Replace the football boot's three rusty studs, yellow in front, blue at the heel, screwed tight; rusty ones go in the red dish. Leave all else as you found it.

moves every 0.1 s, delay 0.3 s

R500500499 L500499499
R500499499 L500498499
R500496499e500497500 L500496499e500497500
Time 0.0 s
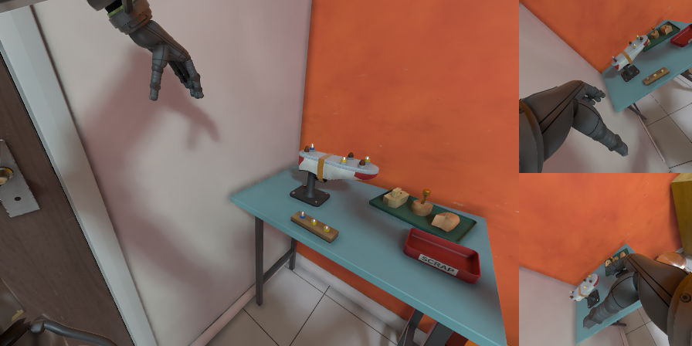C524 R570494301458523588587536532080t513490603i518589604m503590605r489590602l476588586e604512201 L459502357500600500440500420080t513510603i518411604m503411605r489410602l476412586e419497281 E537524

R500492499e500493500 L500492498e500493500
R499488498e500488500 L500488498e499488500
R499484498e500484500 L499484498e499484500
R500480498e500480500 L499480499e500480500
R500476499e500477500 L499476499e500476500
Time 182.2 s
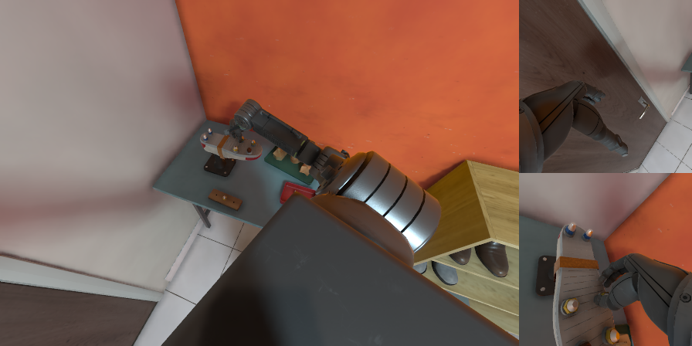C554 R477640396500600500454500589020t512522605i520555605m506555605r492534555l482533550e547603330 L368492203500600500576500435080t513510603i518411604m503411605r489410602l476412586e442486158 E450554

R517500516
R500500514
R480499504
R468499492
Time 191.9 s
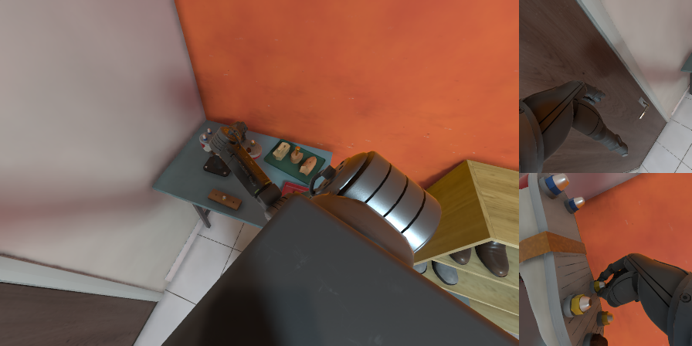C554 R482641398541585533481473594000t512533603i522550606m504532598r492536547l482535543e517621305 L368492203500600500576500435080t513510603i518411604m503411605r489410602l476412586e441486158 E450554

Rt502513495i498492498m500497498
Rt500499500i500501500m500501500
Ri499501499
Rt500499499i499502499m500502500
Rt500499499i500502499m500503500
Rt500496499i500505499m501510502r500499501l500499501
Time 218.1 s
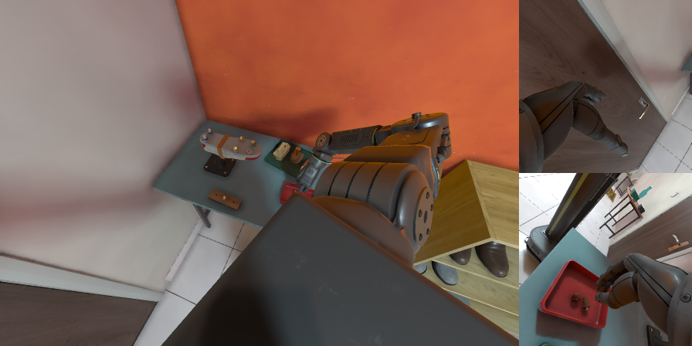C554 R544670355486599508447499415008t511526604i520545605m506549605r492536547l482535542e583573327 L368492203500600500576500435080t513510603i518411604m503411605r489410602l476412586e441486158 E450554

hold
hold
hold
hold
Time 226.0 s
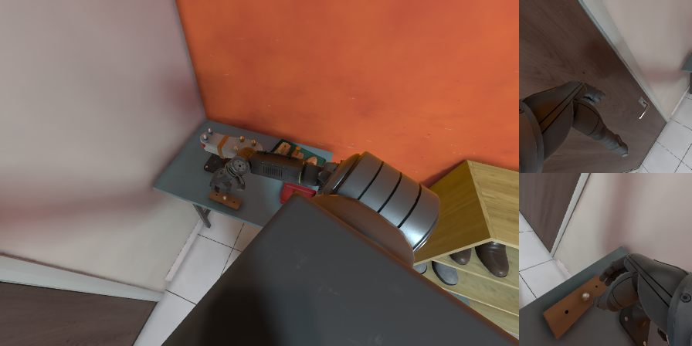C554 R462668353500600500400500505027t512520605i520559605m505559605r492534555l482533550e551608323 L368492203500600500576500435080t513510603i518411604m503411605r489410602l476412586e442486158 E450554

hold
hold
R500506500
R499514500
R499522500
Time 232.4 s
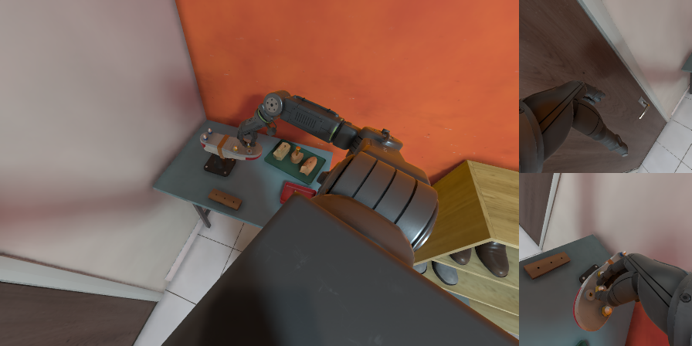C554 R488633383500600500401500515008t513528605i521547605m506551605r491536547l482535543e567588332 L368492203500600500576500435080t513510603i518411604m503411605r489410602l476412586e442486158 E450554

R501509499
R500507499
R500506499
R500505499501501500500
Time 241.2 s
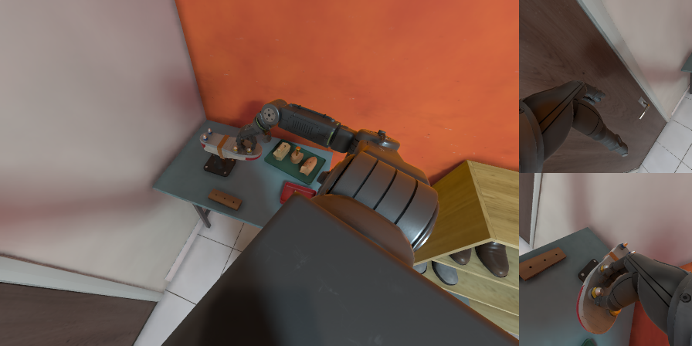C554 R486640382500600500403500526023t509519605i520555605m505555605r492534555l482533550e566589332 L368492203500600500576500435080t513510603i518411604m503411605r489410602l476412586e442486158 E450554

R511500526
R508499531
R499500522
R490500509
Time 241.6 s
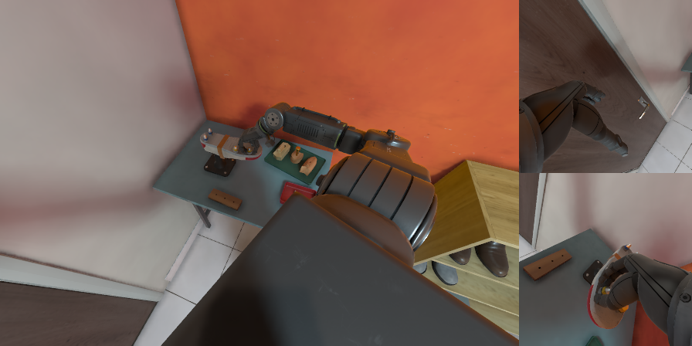C554 R490640381500600500403500526020t513523604i520555605m506557606r492534555l482533550e570587331 L368492203500600500576500435080t513510603i518411604m503411605r489410602l476412586e442486158 E450554

R484499486
R485499470
R495499466
R507499473
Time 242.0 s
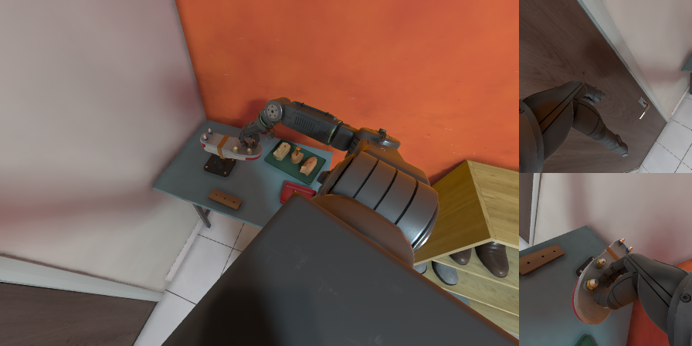C554 R489641387500600499403500526019t513523605i520556605m505555605r492534555l482533550e566588332 L368492203500600500576500435080t513510603i518411604m503411605r489410602l476412586e442486158 E450554

R513499494
R514499512
R511499527
R509499531
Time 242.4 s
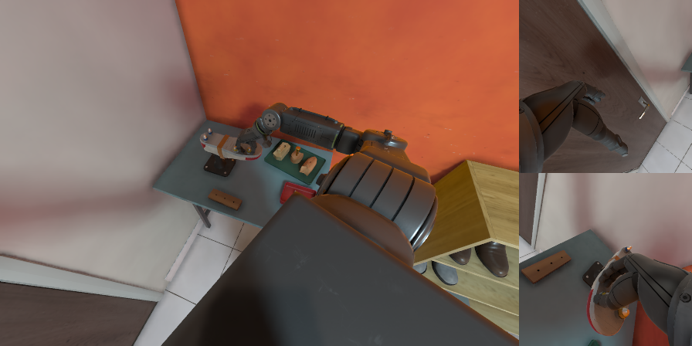C554 R488640378500600500403500526020t513523605i520555605m505555605r492534555l482533550e569588331 L368492203500600500576500435080t513510603i518411604m503411605r489410602l476412586e442486158 E450554

R505500524
R501500514
hold
R499499500
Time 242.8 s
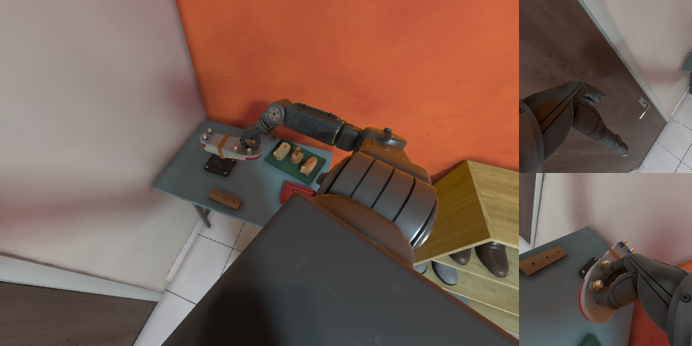C554 R491640386500600500403500526021t513523605i520557606m505556605r492534555l482533550e569587332 L368492203500600500576500435080t513510603i518411604m503411605r489410602l476412586e442486158 E450554

hold
hold
hold
hold
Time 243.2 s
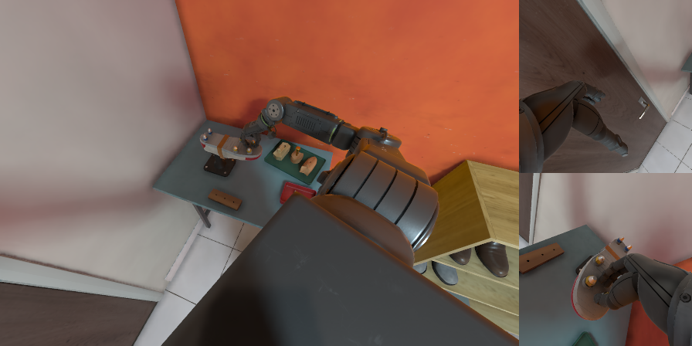C554 R491640388500600500403500526019t513523605i520555605m505555605r492534555l482533550e566588333 L368492203500600500576500435080t513510603i518411604m503411605r489410602l476412586e442486158 E450554

hold
R495499498
R489500494
R484500481
R486500468
R496499466
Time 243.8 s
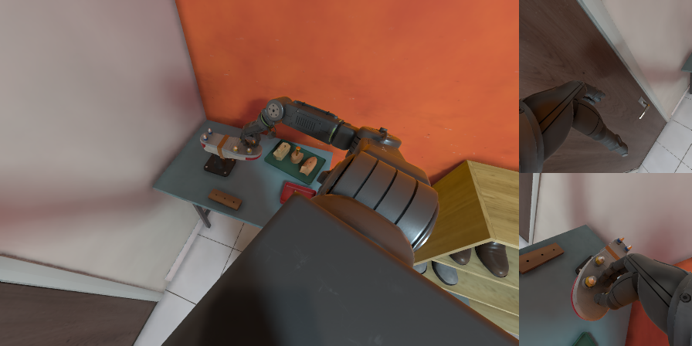C554 R490640388500600500403500526019t513523605i520555605m505555605r492534555l482533550e566588333 L368492203500600500576500435080t513510603i518411604m503411605r489410602l476412586e442486158 E450554

R508499473
R513499493t503505499
R513499512t501501499
R511499526
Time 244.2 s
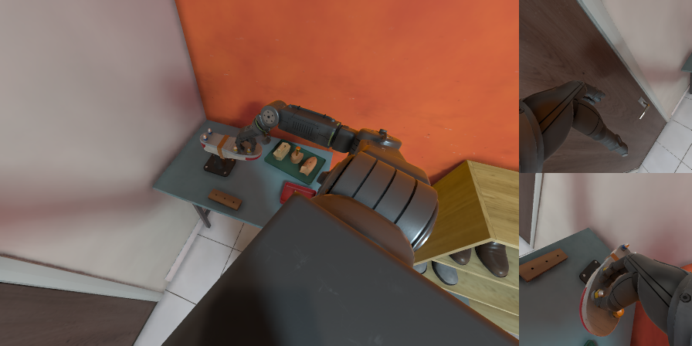C554 R486641380500600500403500526023t510519605i520555605m505555605r492534555l482533550e568588331 L368492203500600500576500435080t513510603i518411604m503411605r489410602l476412586e442486158 E450554

R510500531
R506500524
R501500514501500500500
hold
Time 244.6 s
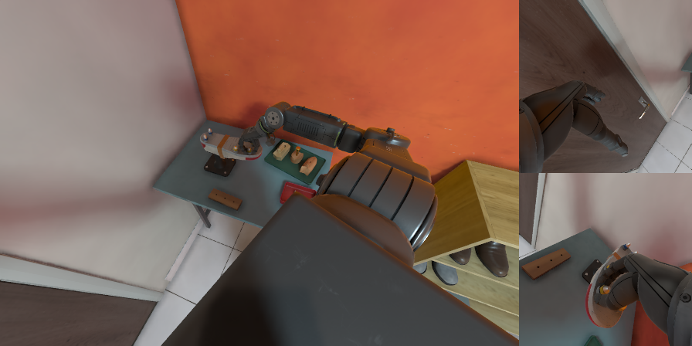C554 R490640382500600500403500526020t513524604i520555605m506558606r492534555l482533550e570587332 L368492203500600500576500435080t513510603i518411604m503411605r489410602l476412586e442486158 E450554

hold
hold
hold
hold
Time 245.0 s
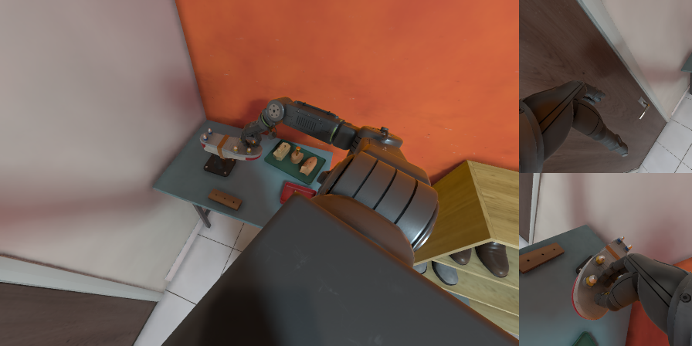C554 R491641388500600500403500526020t513523604i520555605m505555605r492534555l482533550e567587333 L368492203500600500576500435080t513510603i518411604m503411605r489410602l476412586e442486158 E450554

hold
hold
hold
R499499499t500498500i500502500m500502500
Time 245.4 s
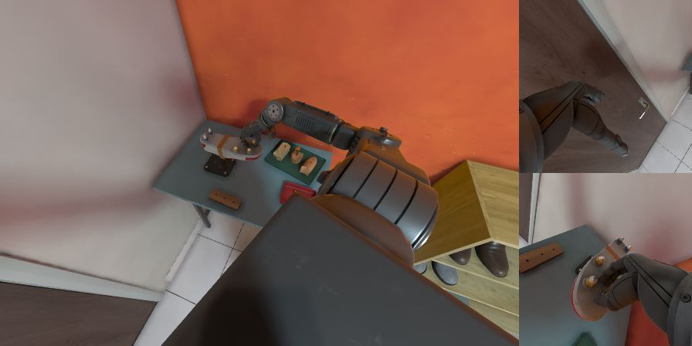C554 R491641388500600500403500526019t513523604i520555605m505555605r492534555l482533550e567588333 L368492203500600500576500435080t513510603i518411604m503411605r489410602l476412586e442486158 E450554

R498499498
R497499495
R497499490
R497499485
R497499483501500501500
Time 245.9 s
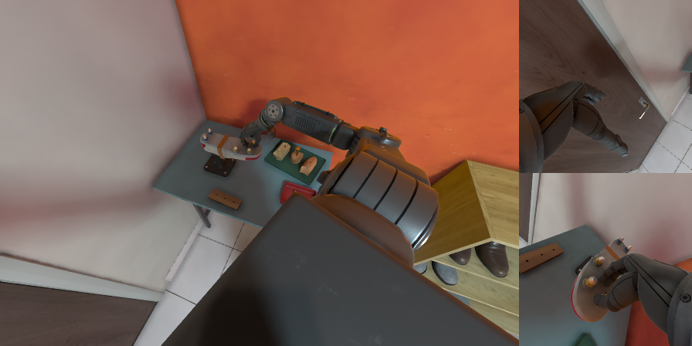C554 R490640388500600500403500526023t513522604i520557605m505557605r492534555l482533550e566588333 L368492203500600500576500435080t513510603i518411604m503411605r489410602l476412586e442486158 E450554

R498499486507502502500
R499498491515505503500
R500498494521507504500
R501498495523507505500
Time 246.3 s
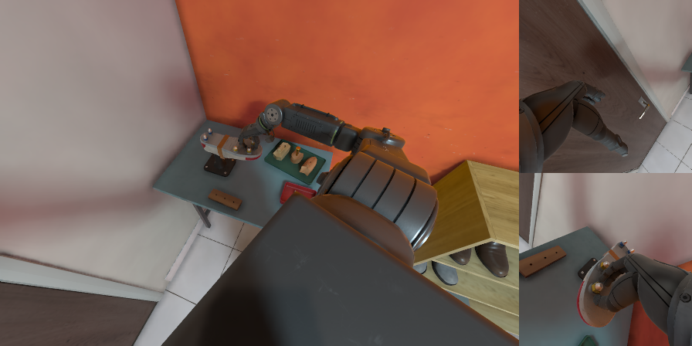C554 R489640384500600501403499526023t513521604i520557605m505557605r492534555l482533550e568587332 L368492203500600500576500435080t513510603i518411604m503411605r489410602l476412586e442486158 E450554

R501499495524507505500
R501501496524507505500
R502502497524507505500
R502503497523507505500
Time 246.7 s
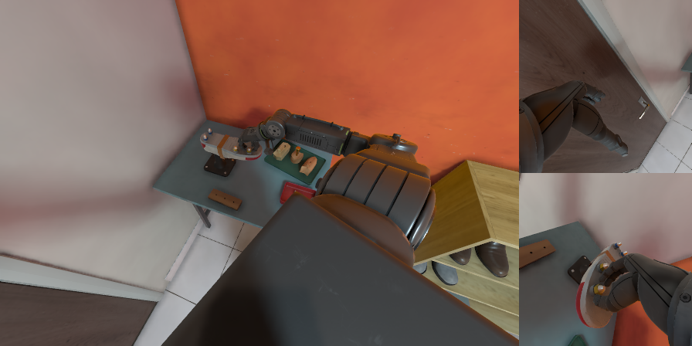C554 R489640383496597523406489532023t513521604i520557605m505557605r492534555l482533550e573588327 L368492203500600500576500435080t513510603i518411604m503411605r489410602l476412586e442486158 E450554

R502502498517505503500
hold
hold
hold
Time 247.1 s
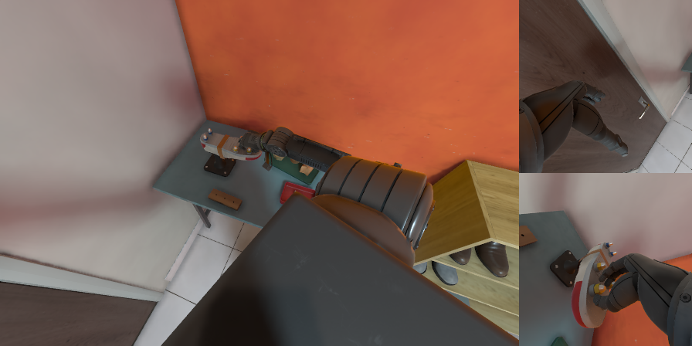C554 R489641383494588547409475534023t513521604i520557605m505557605r492534555l482533550e575599315 L368492203500600500576500435080t513510603i518411604m503411605r489410602l476412586e442486158 E450554

hold
Rt500501501i500497500m500498500
R501500499t500504501i500495500m500495500
Ri500495500
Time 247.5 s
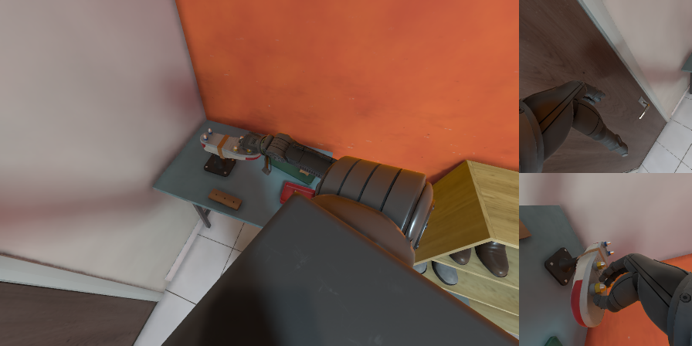C554 R489641383494585552410473534023t513521604i520557605m505557605r492534555l482533550e574603310 L368492203500600500576500435080t513510603i518411604m503411605r489410602l476412586e442486158 E450554

Rt500505500i500494500m500495500
Rt500506500i500494500m500495500
Rt500501500i500496500m500495500
Ri500499499m500495500
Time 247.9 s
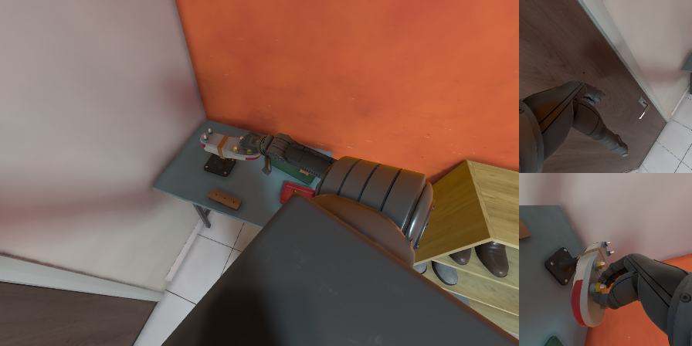C554 R489641383494585552410473534016t513524605i520553606m505553605r492534555l482533550e574603310 L368492203500600500576500435080t513510603i518411604m503411605r489410602l476412586e442486158 E450554

Rt500500499m500495500
Rt501512497i499493498m500497498
Rt504531487i497483494m499489493r500500498l501500498
Rt507543474i495475489m498481487
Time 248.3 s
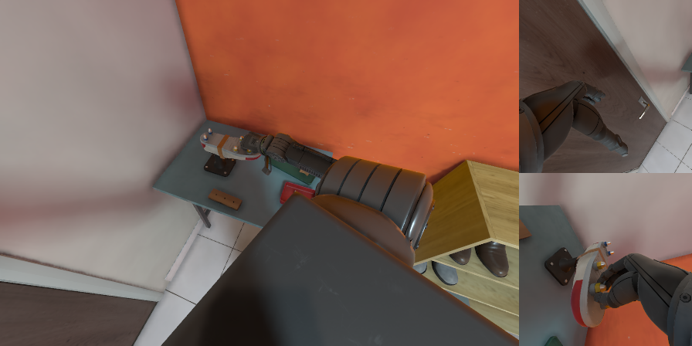C554 R489641383494585552410473534012t512525605i520551606m506548606r492534555l482533550e574603310 L368492203500600500576500435080t513510603i518411604m503411605r489410602l476412586e442486158 E450554

Rt507538477i495478489m498483489r500500497
R500500499500501500500i495477488m499485491l501500498
R499500499500508500500t507535480i495478489m499486492r500500498
R499500499500515500500t508538475i494476487m499484490r500500498l500500498
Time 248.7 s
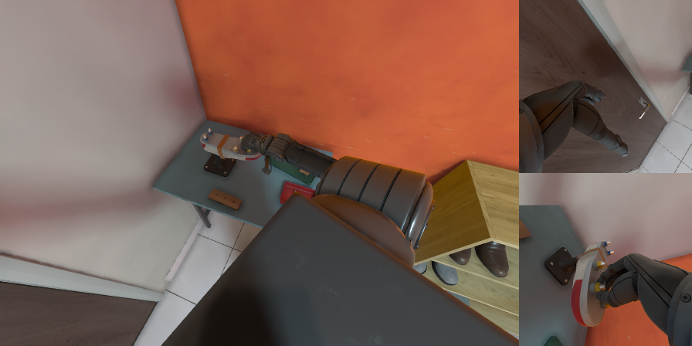C554 R489641383494585552410473534005t511530604i521550606m505545603r492534554l482533548e574603310 L368492203500600500576500435080t513510603i518411604m503411605r489410602l476412586e441486158 E450554

R498499499500521501500t509541471i494471484m500491495r500500498l500500498
R497499499500524500500t510542468i493470482m500494497r500500498
R497499499501525500500t509542470i492469483m499488492r500500498l500500498
R497500499501525500500t510542469i492468482m499487491r500500498
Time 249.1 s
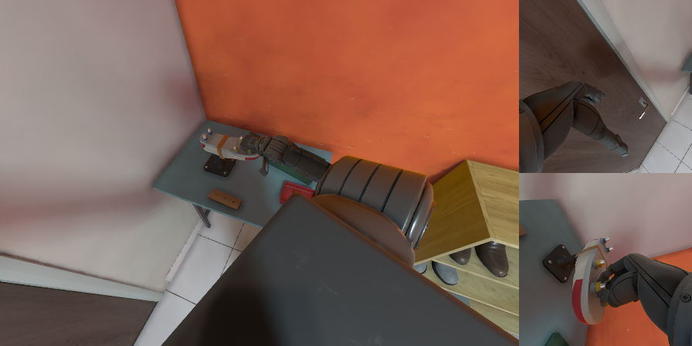C554 R489641383499585552414473542000t511532603i521551606m504537600r492534551l483533546e571607307 L368492203500600500576500435080t513510603i518411604m503411605r489410602l476412586e441486158 E450554

R497500500500524500500r500501498l500501498
R497500500500524499500
R497500500500525499500
R497500500500525499500e456512489
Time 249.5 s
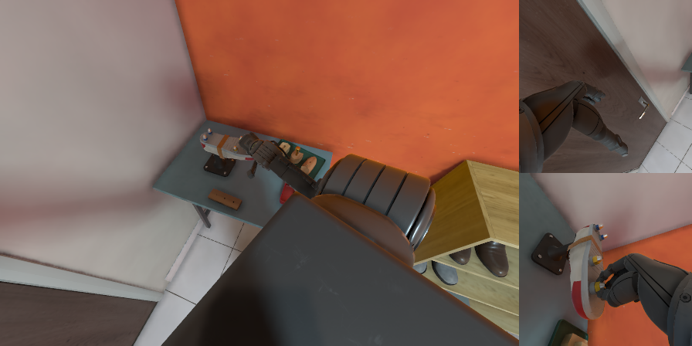C554 R489641383512585551428472564000t511532603i522550606m504536600r492534549l482533544e558618298 L368492203500600500576500435080t513510603i518411604m503411605r489410602l476412586e441486158 E450554

R497500500500525500500m499490492r499501499l500501499e463508497
R497500501500523500500
R497500500500517500500
R498500500
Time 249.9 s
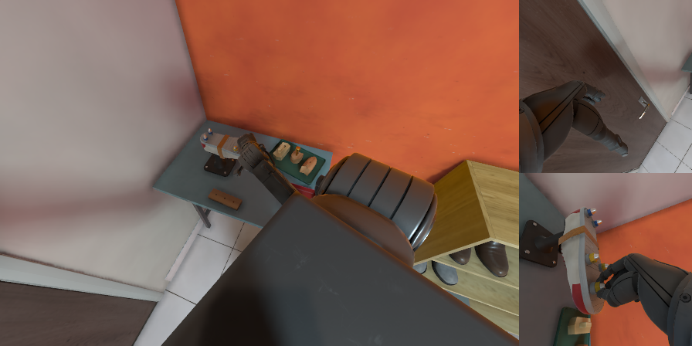C554 R489641383526585546448472581000t511532603i522550606m504535600r492534548l482534543e544624292 L368492203500600500576500435080t513510603i518411604m503411605r489410602l476412586e441486159 E450554

hold
R499500500500502500500
hold
hold
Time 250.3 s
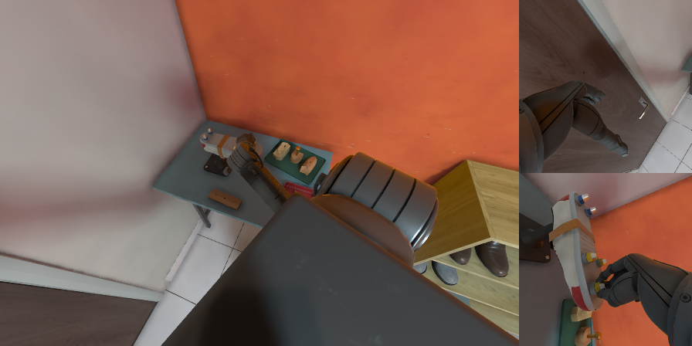C554 R489641382533585541463472588000t510532603i523550606m504536601r491535547l482535543e535625292 L368492203500600500576500435080t513510603i518411604m503411605r489410602l476412586e441486158 E450554

Rt512542470i491468481r500501500
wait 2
R498500500500502500500t506525489i494482493m500494496
R498500500500503500500t499500500i500499500m500499500r500499500
Rt500499500i500501500m500501500
Rt500499499i501501499m500502500
Rt500499499i500502499m500503500
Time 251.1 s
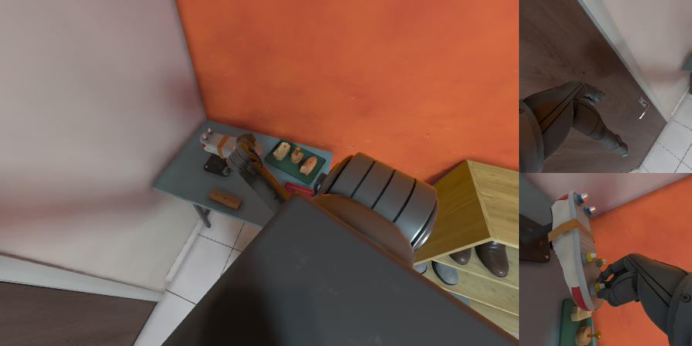C554 R489641382534585541464472589000t510531604i522551606m504536601r491536547l482535542e535625292 L368492203500600500576500435080t513510603i518411604m503411605r489410602l476412586e441486158 E450554

Rt500499499i500502500m500504501
Rt501494500i499507500m501517504r500500503l500498502
Rt502491500i498507499m501524504r500499503l500498504
Rt502492501i497504499m502528505r500499506
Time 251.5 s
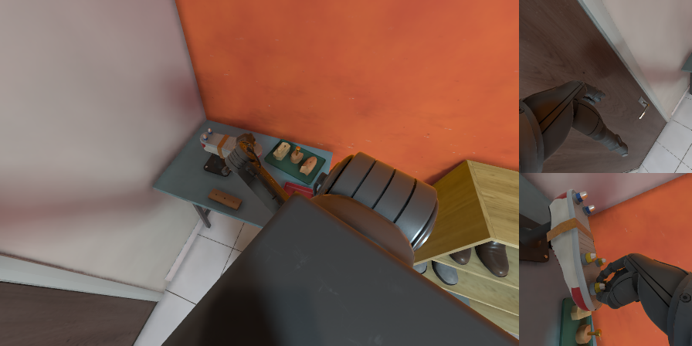C554 R489640382535585540465472589004t510528604i523553606m504536600r491535547l482535542e534625292 L368492203500600500576500435080t513510603i518411604m503411605r489410602l476412586e441486158 E450554

Rt501497500i498500499m502524503
Rm501505501l501500504
Rt500501500m500495500r500500502
Rm499491500r500500502
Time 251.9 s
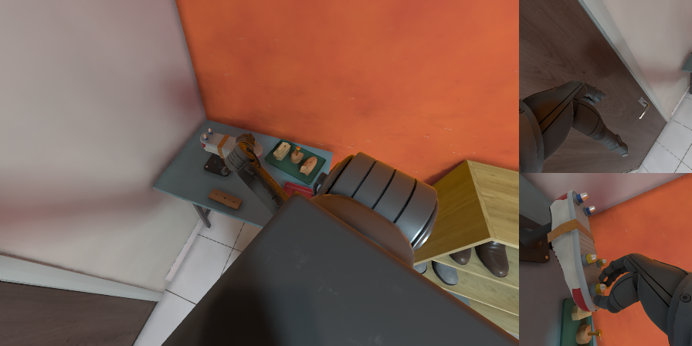C554 R489641382535585540465472590027t512520604i521559605m505560604r492534552l482533546e534625292 L368492203500600500576500435080t513510603i518411604m503411605r489410602l476412586e442486158 E450554

hold
hold
Rt500501500
hold
